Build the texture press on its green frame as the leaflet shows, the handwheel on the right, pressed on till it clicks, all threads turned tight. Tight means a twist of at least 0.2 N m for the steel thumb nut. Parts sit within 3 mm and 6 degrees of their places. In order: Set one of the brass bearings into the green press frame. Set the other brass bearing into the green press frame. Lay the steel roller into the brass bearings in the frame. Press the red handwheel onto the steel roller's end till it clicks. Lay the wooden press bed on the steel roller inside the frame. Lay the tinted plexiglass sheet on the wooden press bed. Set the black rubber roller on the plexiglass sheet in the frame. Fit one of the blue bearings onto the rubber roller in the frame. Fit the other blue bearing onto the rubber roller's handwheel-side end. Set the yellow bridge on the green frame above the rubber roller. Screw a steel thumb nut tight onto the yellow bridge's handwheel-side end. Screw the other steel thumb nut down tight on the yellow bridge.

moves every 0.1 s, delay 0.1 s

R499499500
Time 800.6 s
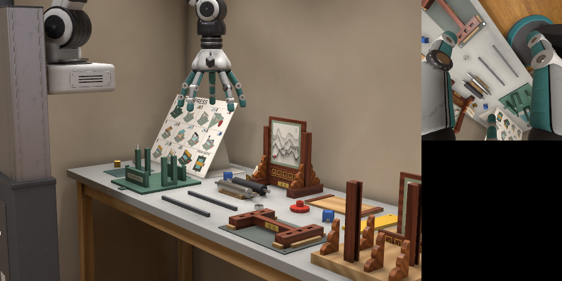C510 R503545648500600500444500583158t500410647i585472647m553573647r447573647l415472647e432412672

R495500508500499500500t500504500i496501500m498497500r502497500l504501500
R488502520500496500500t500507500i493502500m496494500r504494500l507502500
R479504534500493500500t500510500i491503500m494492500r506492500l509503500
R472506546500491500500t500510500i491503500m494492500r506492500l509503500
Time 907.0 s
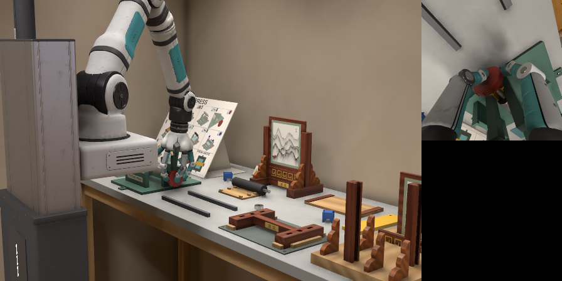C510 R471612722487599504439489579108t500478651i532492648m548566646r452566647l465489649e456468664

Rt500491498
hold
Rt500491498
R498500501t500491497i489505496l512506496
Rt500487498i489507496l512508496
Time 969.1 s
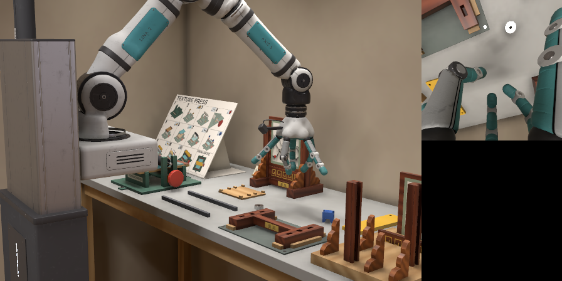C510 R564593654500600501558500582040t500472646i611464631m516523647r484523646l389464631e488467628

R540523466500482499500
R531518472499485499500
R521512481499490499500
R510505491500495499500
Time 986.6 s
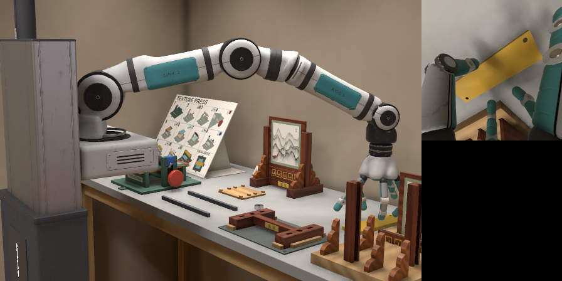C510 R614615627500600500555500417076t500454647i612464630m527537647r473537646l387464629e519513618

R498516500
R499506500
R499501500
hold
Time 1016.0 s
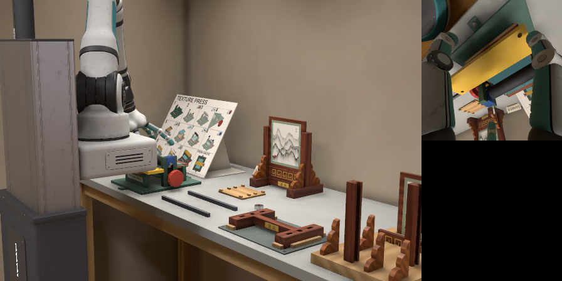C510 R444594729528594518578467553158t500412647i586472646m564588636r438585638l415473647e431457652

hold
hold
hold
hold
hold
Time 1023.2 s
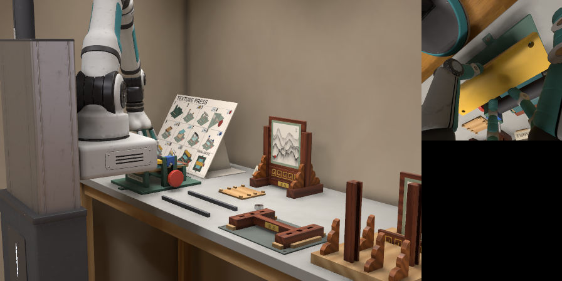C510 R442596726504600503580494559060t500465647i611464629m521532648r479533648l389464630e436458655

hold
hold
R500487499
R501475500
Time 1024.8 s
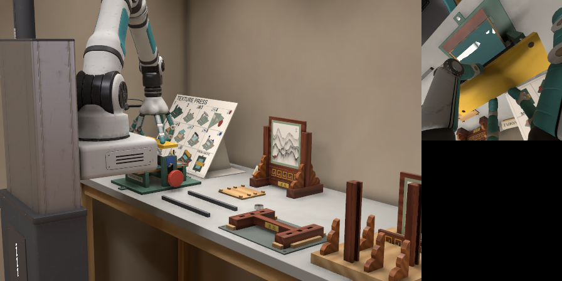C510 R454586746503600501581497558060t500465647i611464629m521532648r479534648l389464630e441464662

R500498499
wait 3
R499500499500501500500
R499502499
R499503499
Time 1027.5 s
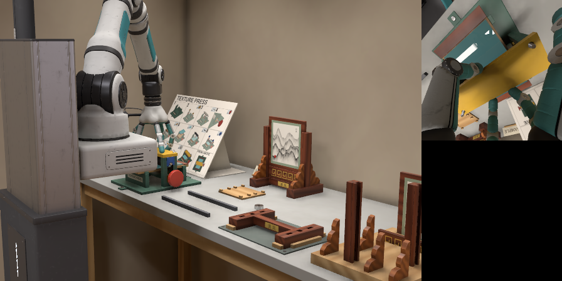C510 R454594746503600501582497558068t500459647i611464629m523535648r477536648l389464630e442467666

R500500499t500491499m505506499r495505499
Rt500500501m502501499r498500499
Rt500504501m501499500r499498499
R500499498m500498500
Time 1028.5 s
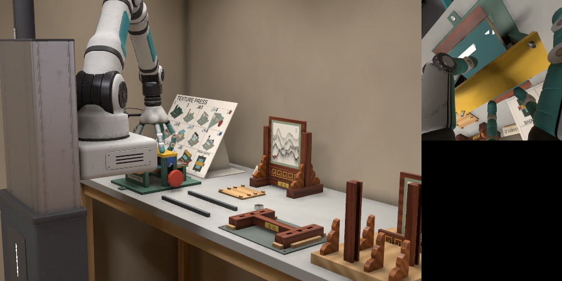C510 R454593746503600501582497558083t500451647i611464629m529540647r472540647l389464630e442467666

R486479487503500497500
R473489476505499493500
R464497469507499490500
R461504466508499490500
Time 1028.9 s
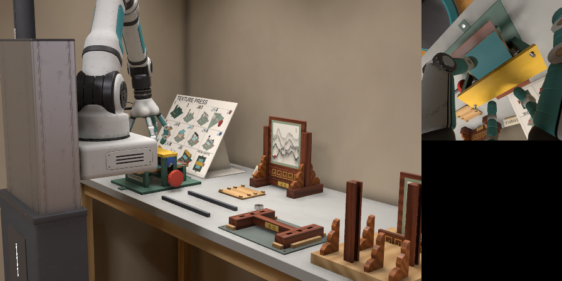C510 R446587739510599506581489558083t500451647i611464629m529540647r472540647l389464630e437460658

R464513469508499490500
R469521473508499490500
R474528478507499491500
R478533481506499492500
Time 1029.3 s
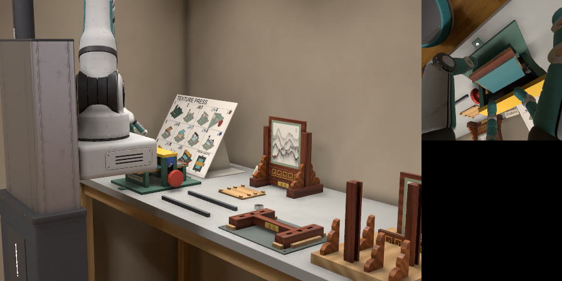C510 R432593728525595518577469557083t500451647i611464629m529540647r472540647l389464630e428456650

R480534482506499492500
R482532484507499492500
R488525489505500494500
R495518495503500497500
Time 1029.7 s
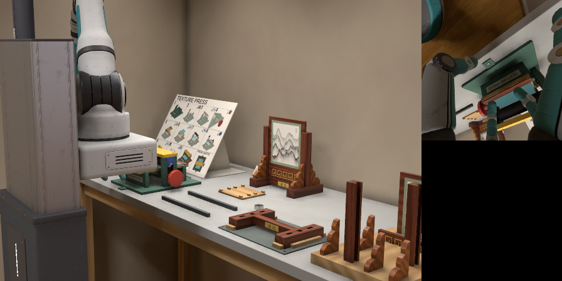C510 R424608721535590527571456555083t500451647i611464629m529540647r472540647l389464630e419461657

R502510501
R506504503
R506500503
R504500502
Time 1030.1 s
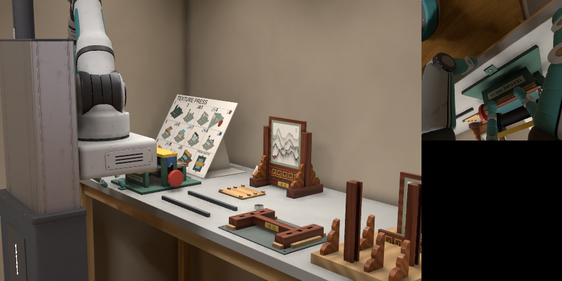C510 R424612722537589528570454554083t500451647i611464629m529540647r472540647l389464630e416465661

Rr499500500
Rr499501499
Rr499502499
hold
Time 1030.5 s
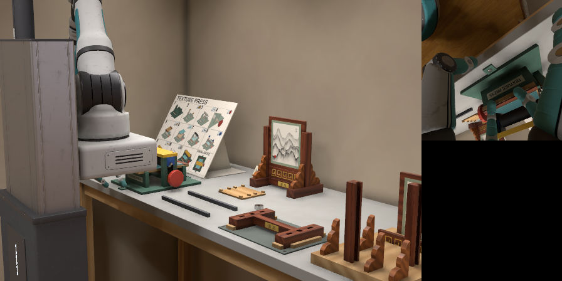C510 R425612722537589528570454554082t500451647i611464629m529540647r471539646l389464630e416465661

R501499499r500501500
Rr500501501
R501499499
R502499499r501501502
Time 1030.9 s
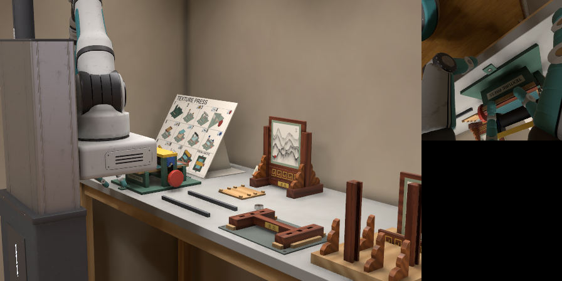C510 R425612722537589528570454554082t500451647i611464629m529540647r471540646l389464630e416465661

hold
hold
Rr500502500
Rr500502499
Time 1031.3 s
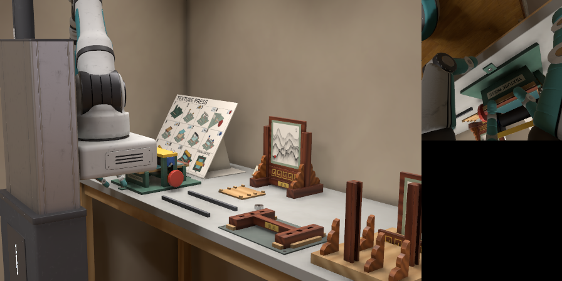C510 R425612722537589528570454554082t500451647i611464629m529540647r472540648l389464630e417465661

Rr499502498
Rr497503498
R498495497r497502498
R494489493499500502500r497501499
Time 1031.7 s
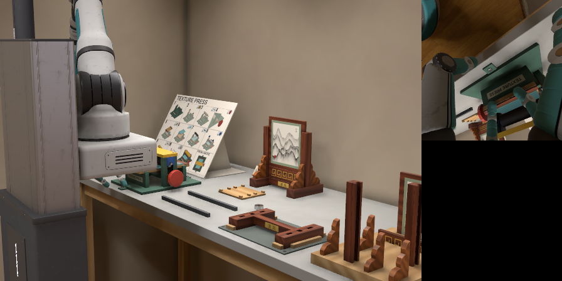C510 R425612722537589528570454554083t500451647i611464629m529540647r471541646l389464630e417465661

R498478492496500505500r500499500
R506468494493500508500r502498501
R512464497492500510500
R518465498492500511500
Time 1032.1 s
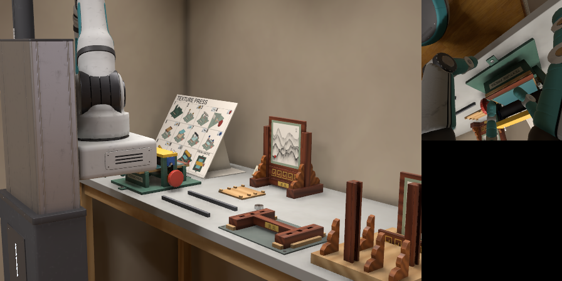C510 R426601719529593522574464557083t500451647i611464629m529540647r470541646l389464630e421459653

R523467499492500511500
R525469499492500510500
R523473498492500509500
R520478498493500508500
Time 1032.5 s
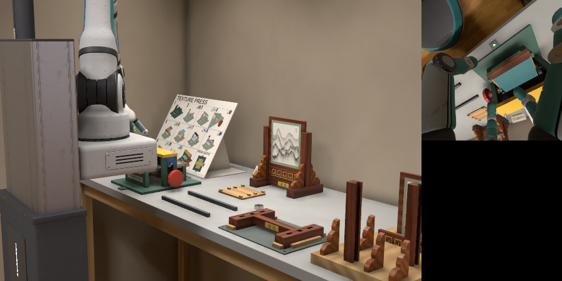C510 R435588719514598511578482560082t500451647i611464629m529540647r471540646l389464630e431452642

R512487499
hold
R500499499500500500500
hold
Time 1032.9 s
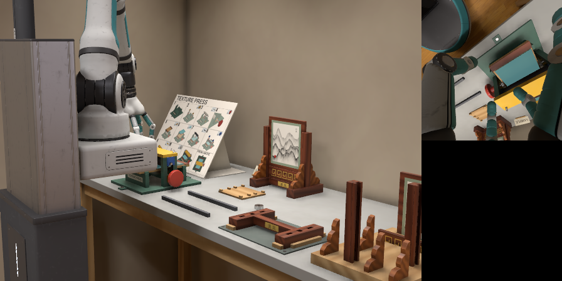C510 R439583718508599506579489560082t500451647i611464629m529540647r471540646l389464630e434451640

hold
Rr500500501
Rt500494501i497501503m504505501r497505502l503501502
Rt500481503i489504509m512515503r491513503l511504509
Rt500469502i480506514m516522502r483524502l519506514
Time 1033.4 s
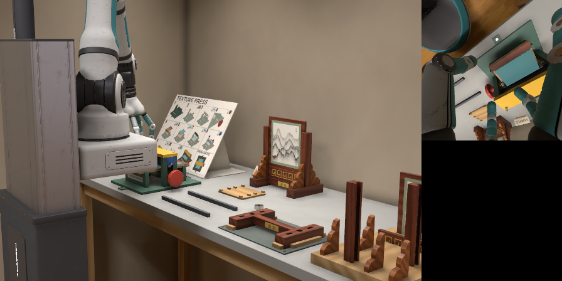C510 R439583718508599507579489560089t500447648i610464631m531542648r469543648l391464631e434451640

Rt500468498i478507514m520527498r482524499l520506513
Ri484505509l516505509
Rt500490497m508511497r492511497
Rt500498500
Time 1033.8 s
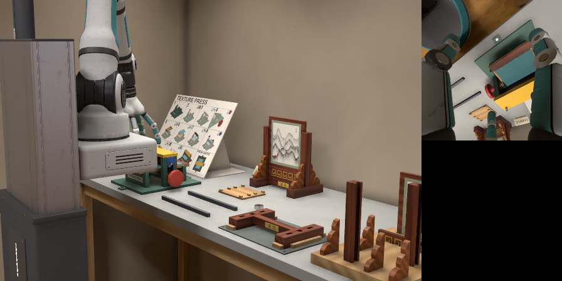C510 R439583718508599507579489560156t500413647i588471645m551570647r451568648l412471645e434451640

Rt500499500
Rt500499500
R502499498t500502500i497501501m499499500r501499500l503501501
R513499492500499500500t500506500i494502501m497496500r503496500l506502501
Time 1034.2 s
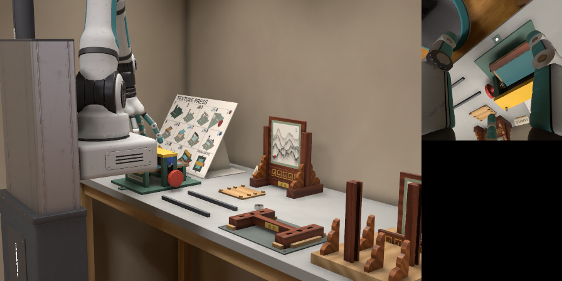C510 R439583718508599507579489560158t500411647i585472646m553572647r448572647l415472646e434451639

R526499484499497500500t500509500i491503500m495493500r505493500l508503500
R540499476499496501500t500510500i490503500m494492500r506492500l510503500
R549499472499496501500t500508499i491503499m494492499r506492499l510503499
R554500469499496501500t500506500i491503500m494492500r506492500l510503500
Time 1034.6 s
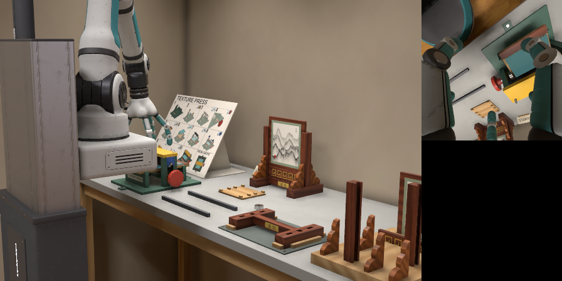C510 R452583711507600506577491564141t500422647i575476647m546564647r454564647l425475647e437450636

R554500469499496501500t500505500i490503500m494492500r506492500l510503500
R555499469498495500500t500506500i490503500m494491500r506491500l510504500
R555499469498495500500t500507500i489504500m493491500r507491500l510504500
R554500468498495500500t500507500i489504500m493491500r507491500l511504500
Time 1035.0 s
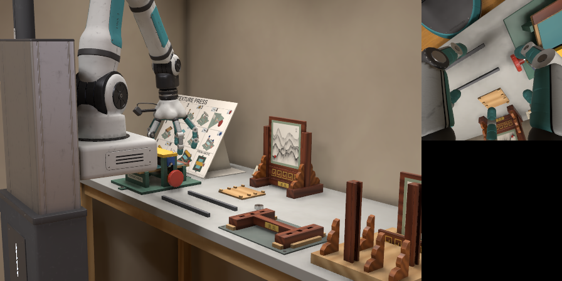C510 R475583698505600505572493569119t500430647i563479647m539553647r461553647l438480647e442449629

R554501468499496500500t500508500i489504500m493491500r507491500l511503500
R554505469499496500500t500508500i489503500m493491500r507491500l511503500
R554511470498495500500t500509500i489503500m493491500r507490500l511503500
R553517470498495500500t500508500i489503500m493490500r507490500l511504500
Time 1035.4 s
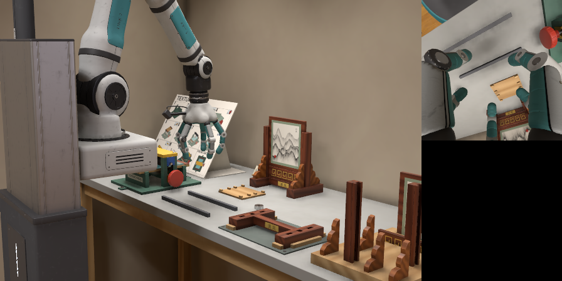C510 R498585684503600504567495574095t500439647i550484647m531543647r470543647l450484647e448449628

R551522471498495500500t500509500i489504500m493490500r507490500l511504500
R550526472499495500500t500509500i489504500m493490500r507490500l511504500
R549529472499496500500t500510500i489504500m493490500r506491500l511504500
R547530473498496501500t500511500i493502500m497495500r503495500l506502500
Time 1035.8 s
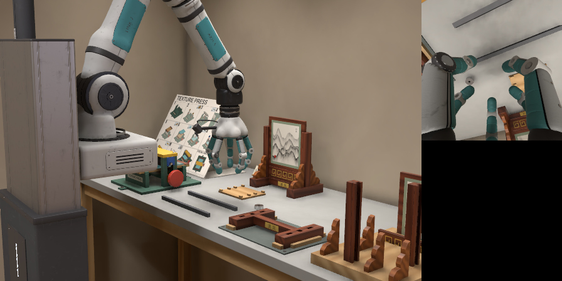C510 R519595672501600502562498579068t500451647i537488647m522531647r478531647l463488647e463454632

R544529475498496500500t500511500i494502500m497495500r503495500l506502500
R535524480499496500500t500511500i496501500m498497500l504501500
R523517485t500506500r502497500
R512508492500499499500t500506500
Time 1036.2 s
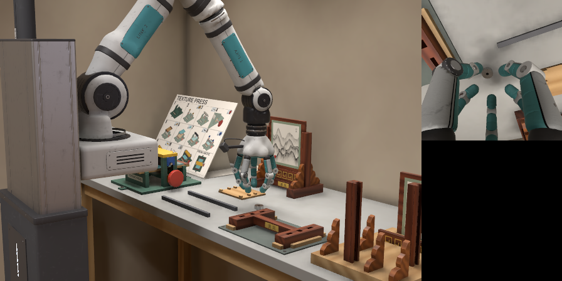C510 R536607662499600500557500582050t500464647i530490647m519525647r481525647l470490647e479463634

Rt500503498i496502498m497496498r503496498l504501498
Rt500507497i490503496m494492496r506492496l510503496
Rt500502500i501500500m500501500r500501500l499500500
Ri503499501m502503501l497499501
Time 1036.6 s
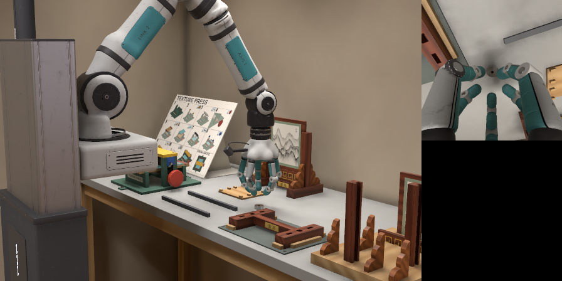C510 R538608661500600500557500582037t500471645i524492645m515520645r485520645l476492645e482464633

Rm503504502
R499500500
R498500500
hold
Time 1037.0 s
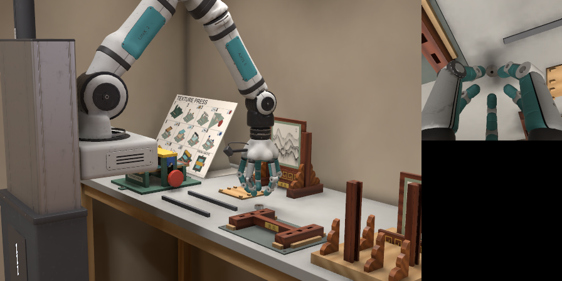C510 R538608661500600500557500582044t500470647i528491646m517524646r483524646l472491646e482464634

hold
hold
R500509499
R500518499500499500500
R500523499
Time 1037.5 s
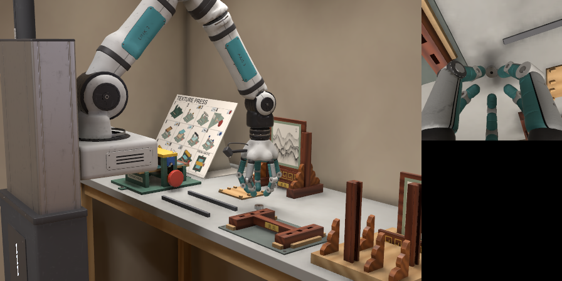C510 R537609661500600500557500582044t500470647i528491646m518524646r483524646l472491646e483465634

R500521499
R500516499500500500500
R499510499
R499504499
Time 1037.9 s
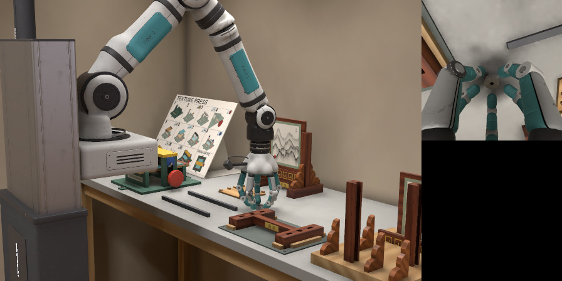C510 R538619661500600500556500583044t500470647i528491646m518524646r483524646l472491646e488470637

hold
hold
Rt500504500i498501500m498497500r502497500l502501500
Rt500505500i496501500m497496500r502496500l504501500
Rt500505500m497496500r503496500
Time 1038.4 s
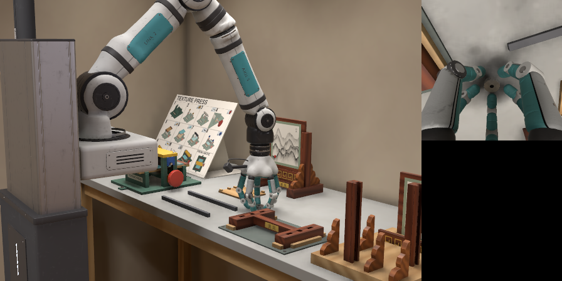C510 R537620661500600500556500583043t500471647i528491646m517524647r483524647l472491646e489471637

Rt500505500i496501500m497496500r503496500l504501500
Rt500505500i496501500m497496500r503496500l504501500
Rt500505500i496501500m497496500r503496500l504501500
Rt500505500i496501500m497496500r503496500l504502500
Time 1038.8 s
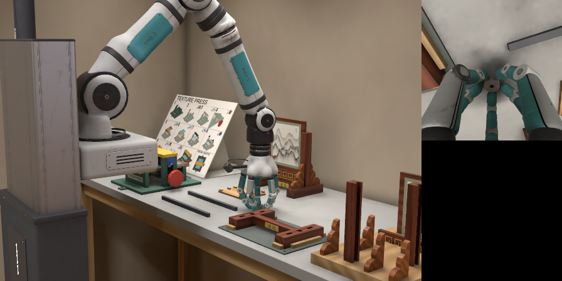C510 R537620661500600500556500583029t500478647i523492646m513518647r487518647l477492646e489471637

Rt500505500i496502500m497496500r503496500l504502500
Rt500505500i496502500m497495500r503496500l504502500
Rt500500499i496502500m500499499r500499499l504501500
Ri496501500m500500499r500500499l500499500
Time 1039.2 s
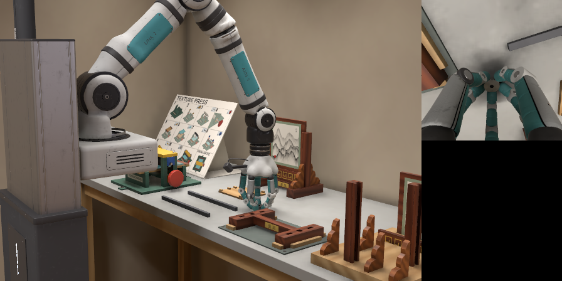C510 R537620661500600500556500583022t500482648i519494646m511516648r489516647l481494647e489471637

Rt500506498i497501498m496494497r504495497l504501498
Rt500512496i490503494m491487493r509488494l512504494
Rt500516492i483505489m487482488r513483489l519507489
Rt500515492
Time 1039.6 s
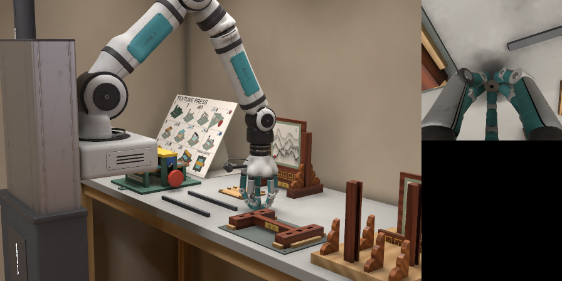C510 R537620661500600500556500583021t500483647i517495646m511515647r489515647l482494646e489471637

Rm487483488r512483488
Rm486483488
Rt500515492i483504490
Rm486483487r513482487l517507489
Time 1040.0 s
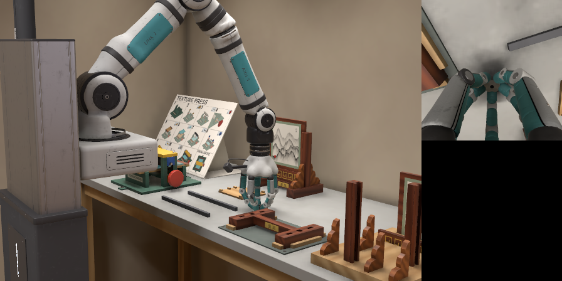C510 R537620661500600500556500583019t500484647i516495646m511514647r490515647l483494646e489471637

R500497499i482505490m485482487l518508489
R500492499t500516491i482505489r513481486l518508488
R500486499m485482486r514481486
R499480499
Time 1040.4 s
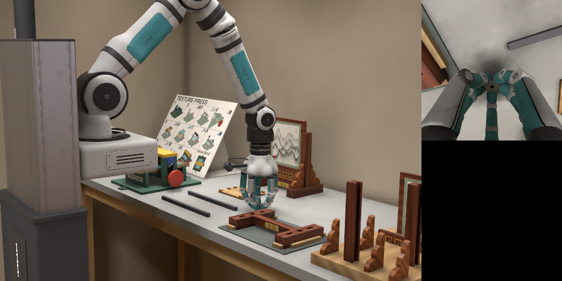C510 R538618661500600500556500583019t500484647i516496646m511514647r489515647l483494646e488470637

R500477499
R500477499
R500483499
R499492500
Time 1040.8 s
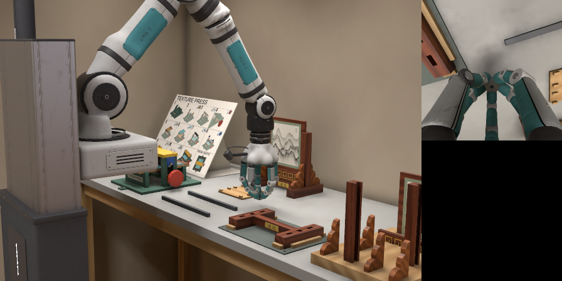C510 R538610661500600500556500583019t500484647i516496646m511514647r490515647l483494646e483465634

R499498500
hold
Ri481504489l518509488
R495497503500494500500
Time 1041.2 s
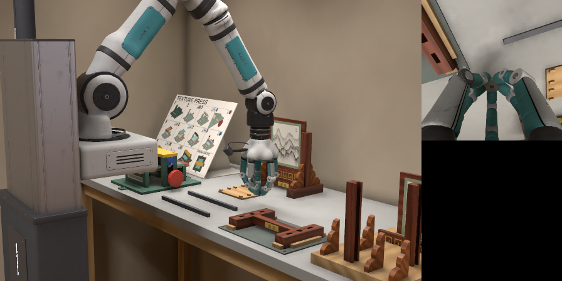C510 R538608662500600500556500583019t500484647i516496646m511515647r490515647l483494646e482464634

R487495512500483500500
R476491523500469500500
R467488532500458500500
R462486538500451500500
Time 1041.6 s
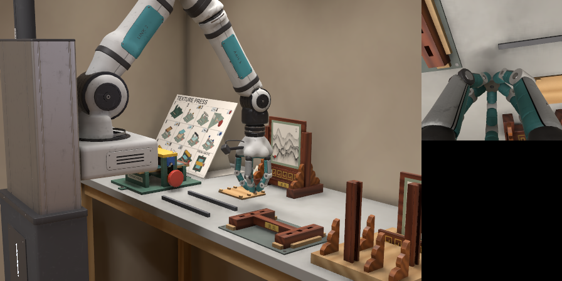C510 R532606667500600500534500594019t500484647i516495646m511514647r490515647l483495646e478463636

R461486540501448500500
R461486539501447501500
R460487539500447501500
R460486539500448501500i481504489m484483486l518510488
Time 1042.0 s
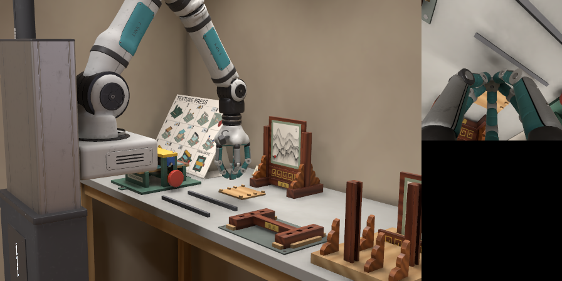C510 R516600684500600500460500592019t500484647i516495646m511514647r490515647l483495646e468459641

R461486539501448500500
R461486539501447501500
R461485539501447501500
R461485539501448501500
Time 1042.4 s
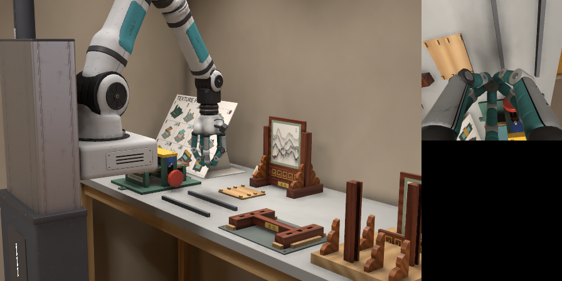C510 R499595702500600499407500537019t500484647i516495646m511515647r490515647l483495646e459457645

R461486539501448500500
R461487539500448500500
R462486538500449501500
R468488532501457501500
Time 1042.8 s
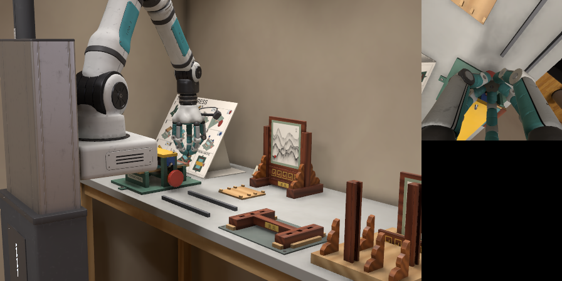C510 R482589719501600499408500461019t500484647i516495646m511515647r490515647l483495646e452458650

R476491523501468501500
R485494513501480500500
hold
hold
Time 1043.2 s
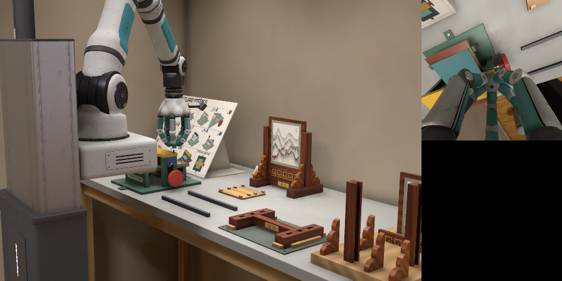C510 R471585731500600500439500421019t500484647i516495646m511515647r490515647l483495646e448459654

R501499499500500501500
R500499499
Ri482503489m483483486
hold
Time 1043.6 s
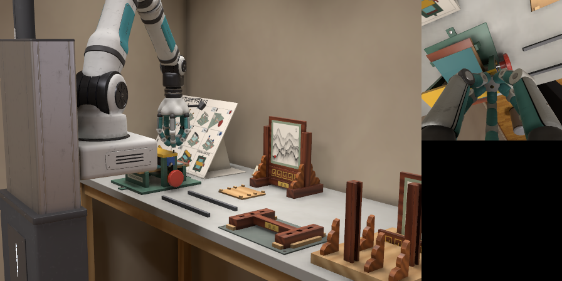C510 R471585731500600500440500420019t500484647i516495646m511515647r490515647l483495646e448459654

R500501498
R500503498
R500503499
R500502499
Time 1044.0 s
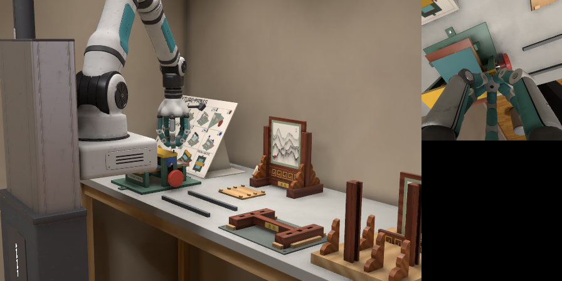C510 R471586731500600500440500420019t500484647i516495646m511515647r490515647l483495646e448460655

R500502499
R500502498
R500502498
R499502498
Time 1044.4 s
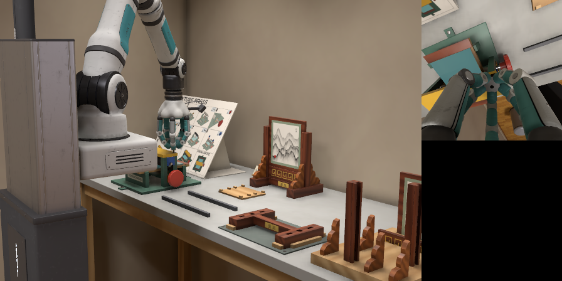C510 R471588731500600500440500420019t500484647i516495646m511515647r490515647l483495646e448460655

R499503499
R500502499
hold
hold
